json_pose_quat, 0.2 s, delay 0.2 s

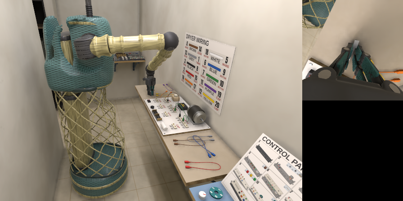R 490 168 869, 4 -5 -100, 80 60 0, 11. Base. Camera 441 -1426 1589, 3 89 -45, 100 -2 3
{"arm": {"position": [0.490, 0.168, 0.869], "rotation": [0.029, 0.447, 0.894, -0.015], "gripper": 0.011}, "base": [0.000, 0.000, 0.000]}

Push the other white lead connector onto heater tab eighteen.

{"arm": {"position": [0.493, 0.164, 0.876], "rotation": [0.037, 0.457, 0.889, -0.016], "gripper": 0.009}}
